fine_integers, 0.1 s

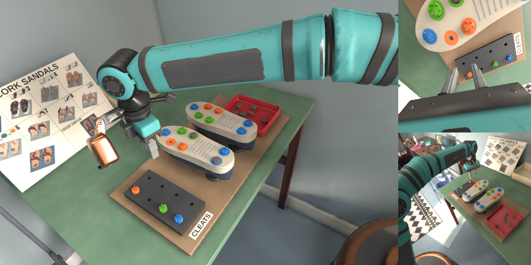R 745 423 135, 0 -1 -100, -100 3 0, 32. Camera 280 603 610, 59 -44 -67, -67 -74 -10
74548,42288,13534,21851,-22514,53,3182

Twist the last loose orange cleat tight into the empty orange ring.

74557,48066,10447,21642,-22692,57,3182
